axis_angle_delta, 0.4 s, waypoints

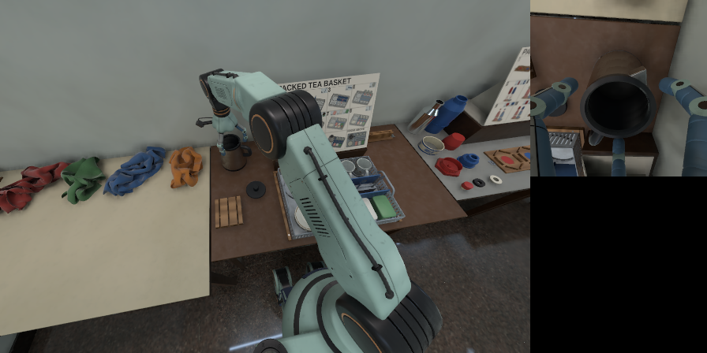R 588 266 139, 0 0 -100, 90 -44 0, 111, tips 0 -64 147, 55 32 147, -55 32 147. Base. Head -9 58. Camera 42 199 698, 53 -8 -85, -16 -99 0

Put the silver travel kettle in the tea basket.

position: 0.0 0.0 0.0; gripper: 9.8; thumb: 0.0 0.6 0.0; index: -0.6 -0.3 0.0; middle: 0.7 -0.4 0.0
base: 0.0 0.0 0.0
